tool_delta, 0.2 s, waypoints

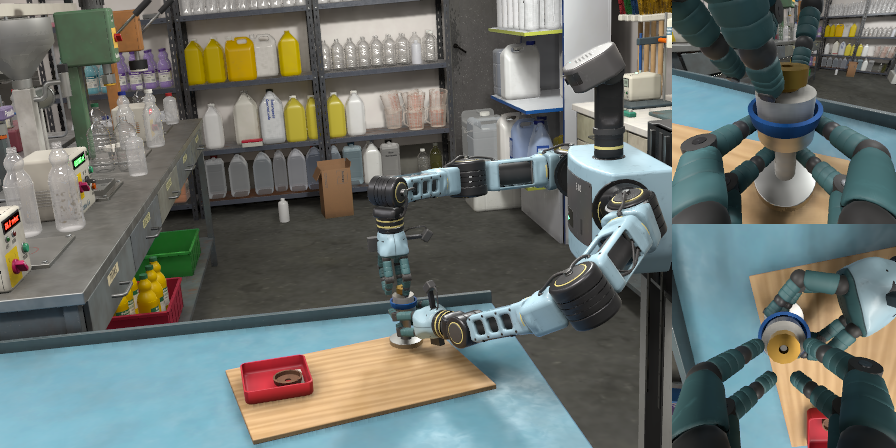R 78 628 1671, 1 100 0, 13 0 -99, 36, tips 18 -26 131, 19 26 131, -19 14 128, -19 -15 128. L 96 697 1669, -52 18 84, 85 0 53, 45, tips 19 32 130, 19 -29 131, -19 -15 131, -19 19 130. Base. Camera 771, -2 27 96, 100 8 0

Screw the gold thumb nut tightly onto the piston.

R503511500500500427499t500500500i500500500m500510502r500491503 L500500500500500500485t500475493i500538483m500535478r500464480 B500500500
